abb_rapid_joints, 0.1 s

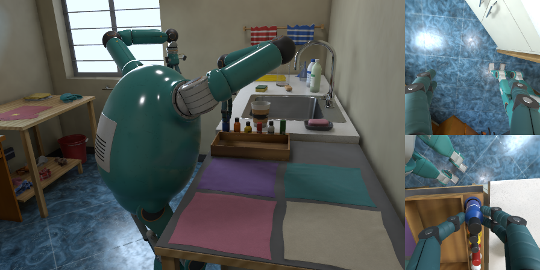R joints 124 43 -87 119 108 -75 56, 328 1 108, -1 0 -100, 73 68 -1, 24, tips 0 -20 145, 12 21 146, -12 22 146. L joints 64 126 -40 115 -59 89 -73, 319 454 206, 0 0 -100, 0 -100 0, 126, tips 0 75 145, 12 -74 147, -12 -74 147. Torso joints 451. Base. Camera -469 -1082 524, 49 80 -35, 84 -54 -4
T_ROB_R: MoveAbsJ [124.1,42.6,-86.9,119.2,108.3,-74.7,56.2], vmax, fine, tool0;
T_ROB_R: g_MoveTo 24.0;
T_ROB_R: Set_thumb [0.0,-19.7,145.2];
T_ROB_R: Set_index [11.5,21.3,146.5];
T_ROB_R: Set_middle [-11.5,21.5,146.3];
T_ROB_L: MoveAbsJ [63.6,126.1,-39.8,115.2,-58.6,88.6,-72.6], vmax, fine, tool0;
T_ROB_L: g_MoveTo 126.1;
T_ROB_L: Set_thumb [0.0,75.1,145.4];
T_ROB_L: Set_index [11.5,-74.1,146.5];
T_ROB_L: Set_middle [-11.5,-74.1,146.5];
Set_torso [451.0];
Set_base [0.0,0.0,0.0];

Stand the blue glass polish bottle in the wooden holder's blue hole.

T_ROB_R: MoveAbsJ [123.8,42.7,-87.1,119.4,107.9,-74.6,56.3], vmax, fine, tool0;
T_ROB_R: g_MoveTo 9.3;
T_ROB_R: Set_thumb [0.0,-9.4,141.7];
T_ROB_R: Set_index [11.5,13.2,144.0];
T_ROB_R: Set_middle [-11.5,13.5,144.2];
